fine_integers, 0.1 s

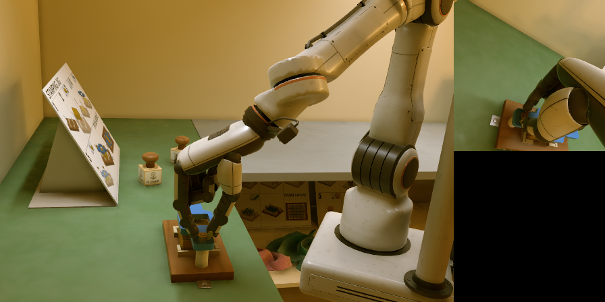R 327 378 92, 1 1 -100, 96 29 1, 1, tips 14 51 176, 23 83 178, 9 64 89, -14 60 80, -31 59 72. Base. Camera 40 1063 467, 33 -89 -30, -93 -37 7
32675,37751,9244,18697,25241,186,111,1383,5102,17604,2343,8309,17787,918,6377,8938,-1402,6025,7994,-3090,5927,7246,0,0,0

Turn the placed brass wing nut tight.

32756,37632,9372,22243,22029,222,0,2184,6398,17299,2416,7165,17416,912,6411,8976,-1430,6151,7958,-3017,5876,7318,-11,-8,1
